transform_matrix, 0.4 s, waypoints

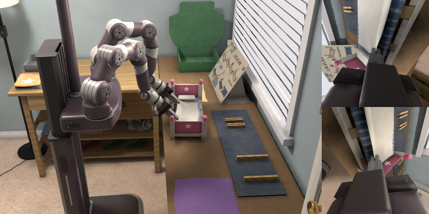R 428 82 854, 70 -7 -71, 71 -9 70, 2. L 458 257 854, 70 -5 -71, -71 9 -70, 2. Base. Camera 241 -1549 1876, 6 86 -50, 100 -8 -2
right matrix: 0.112 0.708 0.698 0.428 0.994 -0.086 -0.072 0.082 0.009 0.701 -0.713 0.854; gripper: 0.002
left matrix: -0.098 -0.706 0.702 0.458 -0.995 0.092 -0.047 0.257 -0.031 -0.703 -0.711 0.854; gripper: 0.002
base: 0.000 0.000 0.000

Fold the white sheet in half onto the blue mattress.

right matrix: 0.112 0.707 0.698 0.428 0.994 -0.086 -0.072 0.082 0.009 0.702 -0.712 0.854; gripper: 0.017
left matrix: -0.097 -0.700 0.707 0.458 -0.995 0.092 -0.046 0.257 -0.033 -0.708 -0.706 0.855; gripper: 0.017
